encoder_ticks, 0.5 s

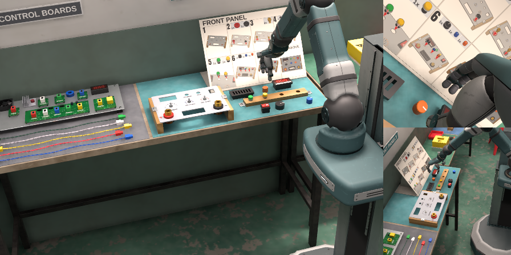R joints 91 35 102 6 0, 63 -606 82, 0 1 -100, -3 -100 -1, 50, tips 15 14 125, 21 80 125, 4 80 125. Torso joints 587. Base. Camera 747 1171 1117, -16 -81 -56, -97 24 -6
3087,2445,3210,2119,2050,50,15,14,125,21,80,125,4,80,125,587,0,0,2048

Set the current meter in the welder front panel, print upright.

3085,2445,3211,2119,2051,51,15,14,125,21,80,126,4,80,126,587,-79,0,2044
